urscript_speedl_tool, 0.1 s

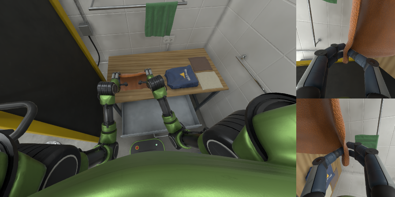R -7 558 514, -23 25 94, -3 -97 25, 2, tips 0 -9 143, 12 10 146, -12 10 145. L -218 558 485, -3 26 97, 4 97 -25, 0, tips 0 9 143, 12 -8 146, -12 -8 146. Base. Head -8 62. Camera 1749, 0 88 47, 100 0 0

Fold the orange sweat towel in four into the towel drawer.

speedl(in_tool([-0.005, -0.181, -0.102, 0.20, -0.01, 0.05]), a=5) # right
rq_move(255) # right
set_thumb([0.000, 0.000, 0.000]) # right
set_index([0.000, 0.000, 0.000]) # right
set_middle([0.000, 0.000, 0.000]) # right
speedl(in_tool([0.024, 0.179, -0.103, -0.18, -0.01, -0.01]), a=5) # left
rq_move(255) # left
set_thumb([0.000, 0.000, 0.000]) # left
set_index([0.000, 0.000, 0.000]) # left
set_middle([0.000, 0.000, 0.000]) # left
set_base([0.000, 0.000, 0.00])
set_head([0.00, 0.00])
